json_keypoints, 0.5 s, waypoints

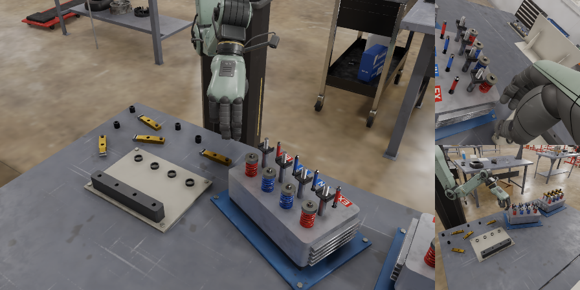R 475 317 177, 4 4 -100, 95 32 5, 31, tips 19 31 149, 31 81 150, 8 81 150, -13 49 80. Base. Camera 1146 661 703, -69 -40 -61, -50 87 -1
{"arm": {"points": [469.4, 311.3, 296.4, 450.3, 308.6, 175.3, 498.7, 324.7, 178.0], "thumb": [19.4, 31.2, 148.8], "index": [30.7, 81.4, 150.3], "middle": [8.4, 81.4, 149.9], "ring": [-13.4, 48.5, 80.0]}, "base": [0.0, 0.0, 0.000]}

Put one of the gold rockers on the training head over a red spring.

{"arm": {"points": [415.0, 237.3, 232.6, 392.9, 236.9, 111.8, 445.4, 237.6, 113.6], "thumb": [19.5, 31.0, 148.8], "index": [30.7, 82.1, 150.3], "ring": [-13.3, 48.5, 80.6]}}
